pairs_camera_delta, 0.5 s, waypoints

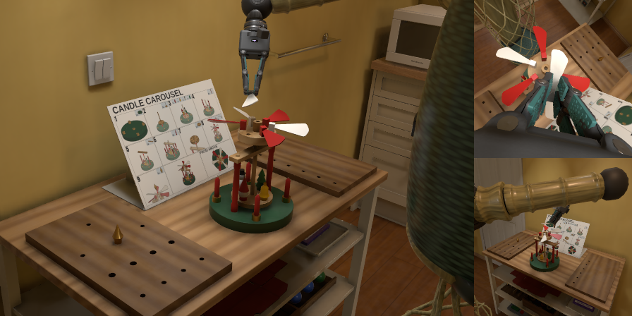R 38 -188 1412, -7 99 -12, -100 -7 2, 13. Base. Camera 752, 6 -91 -41

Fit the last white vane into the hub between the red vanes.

position x=-6 y=+38 z=-70 rotation rx=-1.5 ry=+24.0 rz=+10.9 grip=-13
